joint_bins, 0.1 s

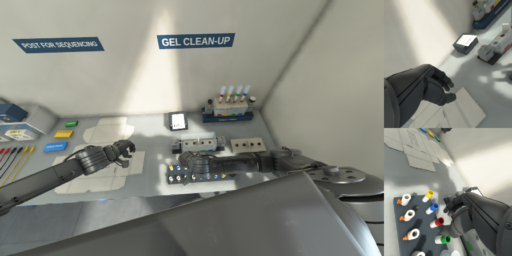R joints 25 37 -80 120 -1 -68 61, 335 -35 882, 0 0 -100, 90 43 0, 28, tips 13 19 104, 20 59 105, 5 60 105, -9 34 55, -18 33 50. L joints 49 67 -84 130 25 -55 63, 412 197 980, 0 0 -100, -96 29 0, 12, tips 12 -27 105, 20 -52 105, 6 -51 105, -8 -34 55, -18 -33 50. Torso joints 872. Base. Head -14 56. Camera 122 -16 1530, 54 -14 -83, -24 -97 0

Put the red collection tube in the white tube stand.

127 128 128 125 126 131 129 72 128 132 128 128 125 128 128 125 128 128 128 128 128 128 128 128 128 128 128 128 128 128 40 128 128 128 128 128 128 128 128 128 128 128 128 128 128 128 128 128 128 128 128 128
